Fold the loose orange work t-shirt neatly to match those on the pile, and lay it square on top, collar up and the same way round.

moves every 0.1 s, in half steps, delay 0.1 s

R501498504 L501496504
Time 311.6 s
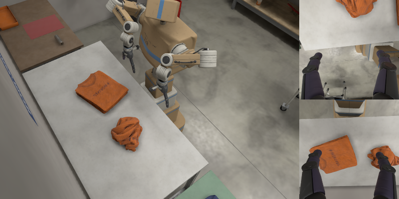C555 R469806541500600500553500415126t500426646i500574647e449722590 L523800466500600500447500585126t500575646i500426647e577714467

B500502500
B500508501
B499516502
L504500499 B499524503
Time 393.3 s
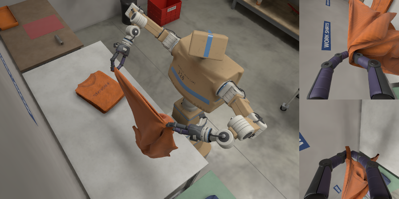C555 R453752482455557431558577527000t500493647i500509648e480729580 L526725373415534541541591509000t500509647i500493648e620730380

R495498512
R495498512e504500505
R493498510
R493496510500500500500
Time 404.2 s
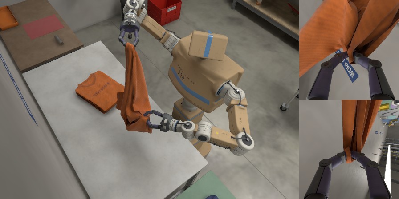C555 R480682451500514401600500500000t500493647i500509648e486714556 L501764409414525545483569429006t500515645i500492645e615760371

Lt500529501i500467500
Li500477501
Li500491500
hold
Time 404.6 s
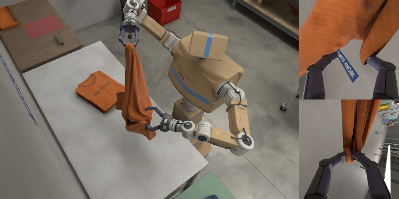C555 R480682451500514401600500500000t500493647i500509648e486714556 L501764409414525545483568429059t500540646i500464646e615760371

Lt500498500
Lt500496500
hold
hold
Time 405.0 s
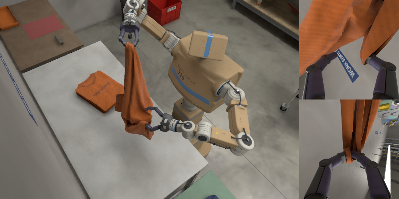C555 R480682451500514401600500500000t500493647i500509648e486714556 L501764409414525545483568429056t500537646i500464646e615760371

hold
hold
hold
L514498492
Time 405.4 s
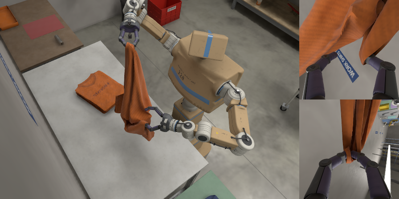C555 R480682451500514401600500500000t500493647i500509648e486714556 L501764409415525545483568429056t500537646i500464646e615760371

L530498481
L548504470
L559512465
L560522470
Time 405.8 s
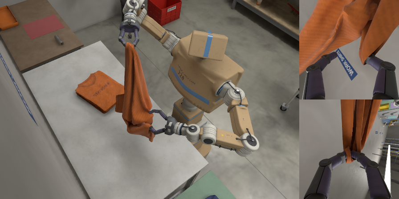C555 R480682451500514401600500500000t500493647i500509648e486714556 L511766402414525545483568429056t500536646i500464646e625761371

L559532479
L544534494493502506500
L531536506485504513500
L518538512478506517500
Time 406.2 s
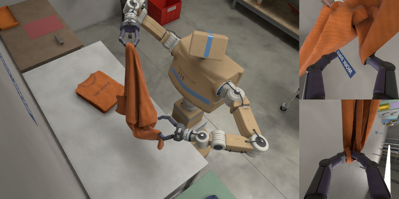C555 R480682451500514401600500500000t500493647i500509648e486714556 L519774401414523545478562425056t500536646i500464646e636765372

L512540513476506519500
L510546514476506519500
L511554516475506522500
L511562516475506522500
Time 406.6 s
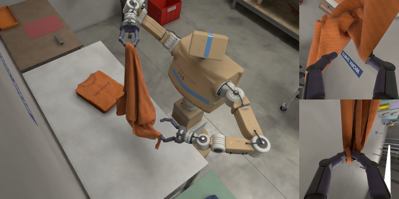C555 R480682451500514401600500500000t500493647i500509648e486714556 L521784403413519545468546417056t500536646i500464646e640770373

L511564516474504520500
L507570519476504519500e499524502
L505570519478506519500
L504572522478506519500
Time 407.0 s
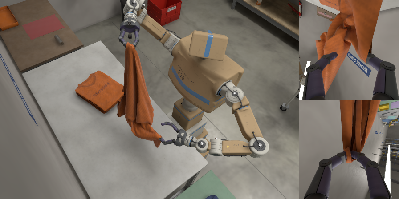C555 R480682451500514401600500500000t500493647i500509648e486714556 L522798406412514545459526412055t500536646i500464646e640775374

L504572522478504519500
L503572524478504519500
L502568522480504516500
L502556520485502513500
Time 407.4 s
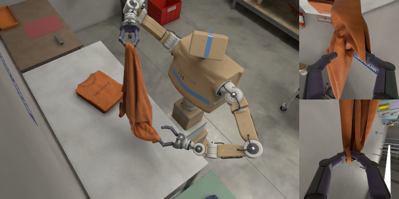C555 R480682451500514401600500500000t500493647i500509648e486714556 L523814410412510546454506411055t500536646i500464646e637783375

L500538515490502509500
L501520510
L501504504496500501500
hold
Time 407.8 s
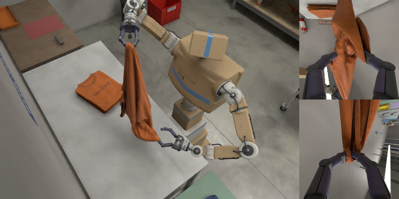C555 R480682451500514401600500500000t500493647i500509648e486714556 L523820412412508547453500412055t500536646i500464646e636787375

hold
hold
hold
L501498504
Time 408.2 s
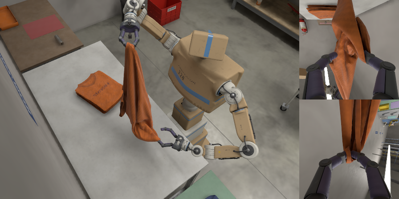C555 R480682451500514401600500500000t500493647i500509648e486714556 L523819412412509547453500412055t500536646i500464646e636787375

hold
Lt500495500i500505500
hold
Li500505500
Lt500496500i500505500
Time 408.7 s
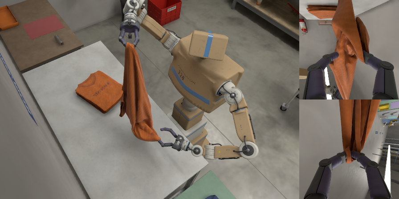C555 R480682451500514401600500500000t500493647i500509648e486714556 L523820412412509547453500412047t500532646i500468646e636787375

Lt500496500i500505500
Lt500496500i500505500
Lt500496500i500505500
Lt500496500i500505500
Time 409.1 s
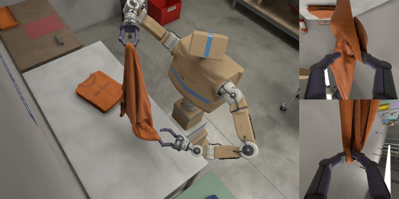C555 R480682451500514401600500500000t500493647i500509648e486714556 L523820412412509547453500412036t500527646i500474646e636787375

Lt500496500i500505500
Lt500496500i500504500
Lt500496500i500504500
Lt500496500i500504500
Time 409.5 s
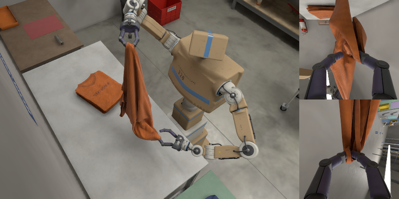C555 R480682451500514401600500500000t500493647i500509648e486714556 L523820412412509547453500412025t500521646i500480646e636787375

Lt500496500i500504500
Lt500496500i500504500
Lt500496500i500504500
Lt500496500i500504500
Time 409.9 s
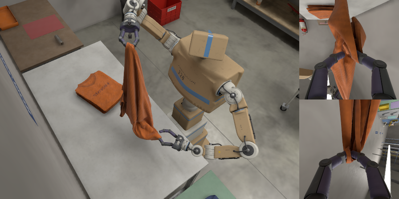C555 R480682451500514401600500500000t500493647i500509648e486714556 L523820412412509547453500412015t500516646i500484646e636787375

Lt500496500i500504500
Lt500496500i500504500
Lt500496500i500505500
Lt500496500i500505500
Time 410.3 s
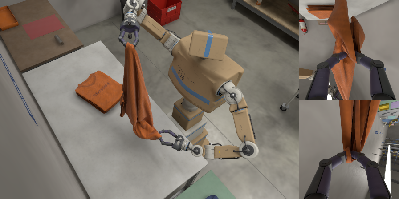C555 R480682451500514401600500500000t500493647i500509648e486714556 L523820412412509547453500412006t500512646i500489646e636787375

Lt500496500i500505500
Lt500496500i500505500
Lt500496500i500505500
Lt500495500i500506500
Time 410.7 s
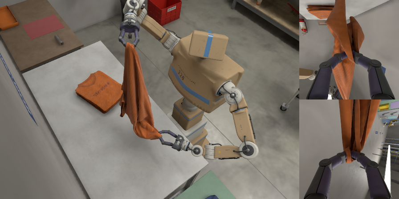C555 R480682451500514401600500500000t500493647i500509648e486714556 L523820412412509547453500412000t500509647i500492648e636787375

Lt500494500i500507499
Lt500495499i500504498
Lt500487494i500519491
Lt500475486i500537477
Lt500466476i500549461
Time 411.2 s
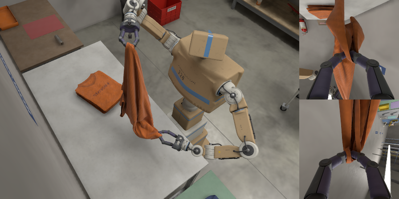C555 R480682451500514401600500500000t500493647i500509648e486714556 L523820412412509547453500412000t500507647i500491649e636787375

Lt500466475i500549459
Lt500466476i500548460
hold
hold
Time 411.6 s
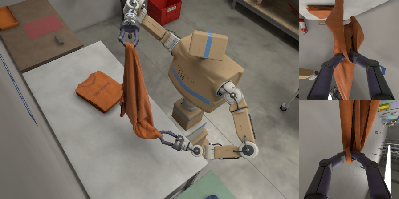C555 R480682451500514401600500500000t500493647i500509648e486714556 L523820412412509547453500412000t500504646i500494648e636787375

Lt500469478
hold
hold
hold
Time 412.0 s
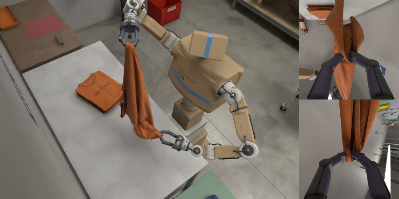C555 R480682451500514401600500500000t500493647i500509648e486714556 L523820412412509547453500412000t500504645i500493648e636787375

hold
hold
hold
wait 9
R490502517502500499500 L504488491504500499500
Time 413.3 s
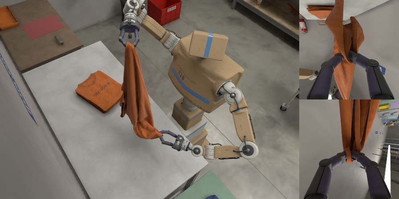C555 R480682451500514401600500500000t500493647i500509648e486714556 L523820412412509547453500412000t500504645i500493648e636787375

R476510532502500501500 L507478479507498496500
R457520547504502501500 L512468468509496493500
R446528557505502503500 L512458463510496493500
R441530563505502503500 L515454456512496490500
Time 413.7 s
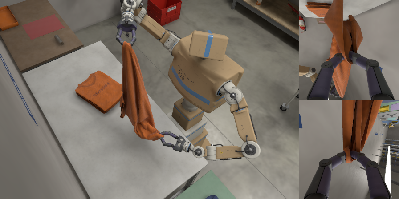C555 R473686458499516401600501499000t500493647i500509648e484717562 L524815406411509545455506411000t500504645i500493648e640783375

R440532561507502502500 L515454456514496490500
R442532560507502502500e499510534 L515454456514496490500
R444532560507502504500e501510533 L515452456512496490500
R442534560507502504500 L515450456514496490500
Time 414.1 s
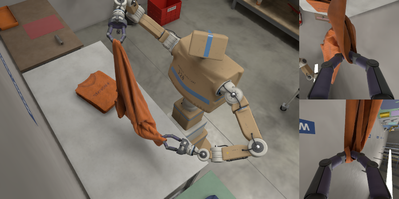C555 R458694472497521402600504498000t500493647i500509648e482721571 L527805395411512543459519411000t500504645i500493648e645777375

R444534558507502502500 L513450457514496490500
R442538558507502502500 L513450457515496487500
R444540558507502504500 L513448459515494487500
R445542555509502504500 L513446459516494489500
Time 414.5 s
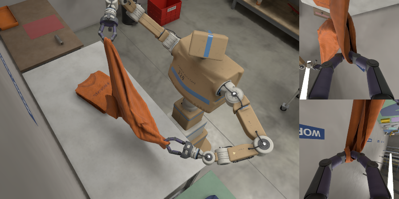C555 R447701482496525403600506497000t500493647i500509648e482723575 L530796387410515542464531412000t500504645i500493648e648772376

R447542555509502504500 L514444461516496489500
R447546555509504504500 L513438459517494487500
R450548550509504504500 L512438463516494485500
R452554549510504506500 L511432466518494484500
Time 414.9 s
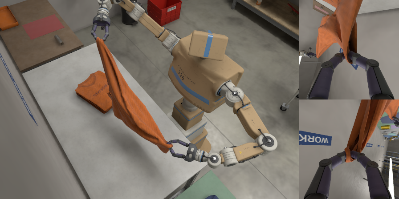C555 R435712493493531405600509496000t500493647i500509648e483723577 L532784378410518540471544415000t500504645i500493648e649768376

R457558546510504506500 L510430468521492486500
R462566540512504505500 L509422473522492483500e482472497
R470568533512504505500 L508420477522492483500
R483544519 L505446488515494487500
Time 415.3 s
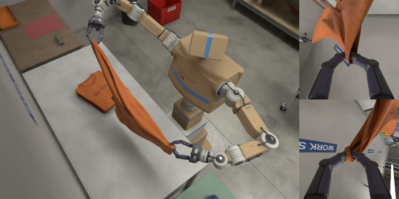C555 R426725502490538408599513495000t500493647i500509648e481727580 L534769371410522538482560422000t500504645i500493648e647763375

hold
R504498501502500501500
R506496500 L504498499
hold
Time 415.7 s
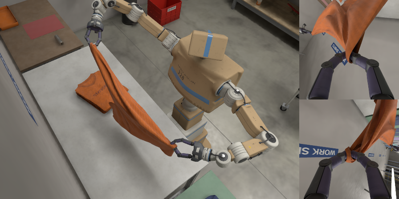C555 R424729503489540409599514494000t500493647i500509648e481727580 L534765370411524538486564424000t500504645i500493648e646762374

hold
hold
hold
hold
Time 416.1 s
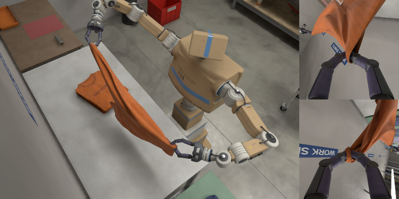C555 R424729504489540409599514494000t500493647i500509648e481727580 L534765370411524538485564424000t500504645i500493648e646762374

hold
hold
hold
hold
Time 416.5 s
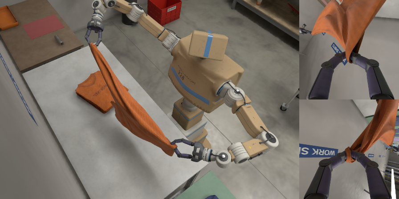C555 R424729503489540409599514494000t500493647i500509648e481727580 L534765370411524538485564424000t500504645i500493648e646762374

hold
hold
hold
hold
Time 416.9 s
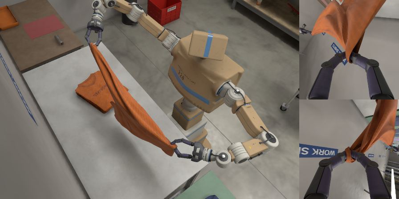C555 R424729503489540409599514494000t500493647i500509648e481727580 L534765370411524538485564424000t500504645i500493648e646762374

hold
hold
hold
hold
hold
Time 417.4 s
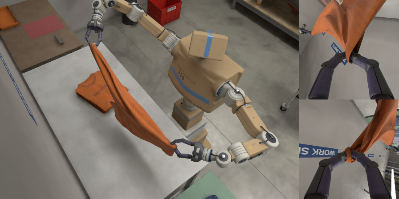C555 R424729503489540409599514494000t500493647i500509648e481727580 L534765370411524538485564424000t500504645i500493648e646762374

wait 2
R502514501501502498500 L502480506504500499500
R504532501503502497500 L500458508510498497500
R506554500505504496500 L499434513517498493500
R508568498509506495500 L498418515521498492500
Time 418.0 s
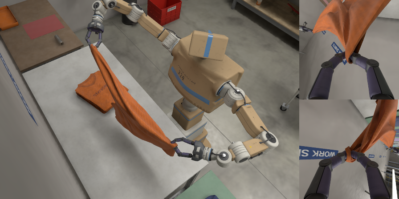C555 R424736503488543410599513493000t500493647i500509648e480732583 L534758371411524538488569429000t500504645i500493648e644760374

R510578497511506495500 L497410518523498492500
R511576495509504493500 L497410518523498492500
R514578492509506493500 L497410518524496491500
R516578489511506495500e499530519 L495412518524496491500
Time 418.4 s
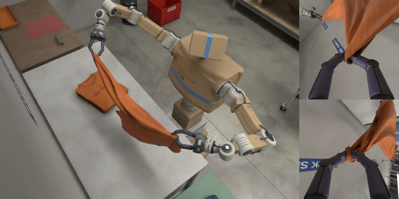C555 R426751502487549414599509490000t500493647i500509648e478742589 L533741374412523541493579439000t500504645i500493648e637753373

R519580486511506495500 L495412520526498490500
R518580484510506493500 L496412522526498490500
R520580484512506492500 L494416523526496490500
R524580483512506492500 L493418521526496490500
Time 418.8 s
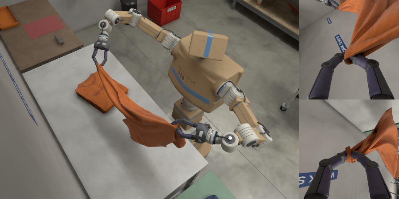C555 R429769498485557419599506486000t500493647i500509648e478748592 L531723378412521543500590456000t500504645i500493648e628742375

R526578482512506492500 L493424521526496490500
R526576480510506493500 L492430523526496490500
R527576478513508494500 L491434526528496490500
R528576475513508494500 L490440524528496490500e476454526
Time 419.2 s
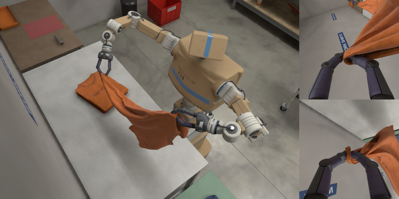C555 R434786494485564425598502482000t500493647i500509648e476751591 L529708382413519545508596474000t500504645i500493648e621730379

R532576474513506494500 L490448524526496490500e482462524
R534574474511504495500e486506473 L490454524521496494500e483466519
R537572471509500495500e485508471 L488458524e480474518
R539568468506498498500e485512469 L489462526e479470521
